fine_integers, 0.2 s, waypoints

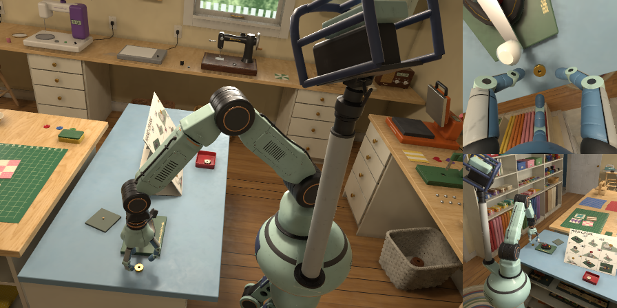R 433 266 60, -1 0 -100, -80 60 1, 57, tips 0 -36 147, 32 18 146, -31 18 147. Base. Camera 76 924 958, 15 -82 -55, -96 -25 12
43269,26598,5991,14041,-28016,-47,5704,0,-3630,14657,3208,1847,14623,-3141,1807,14662,0,0,0

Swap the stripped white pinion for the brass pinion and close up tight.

43276,26489,5774,14049,-28064,-74,5691,0,-3614,14655,3210,1858,14617,-3194,1836,14594,-11,2,0
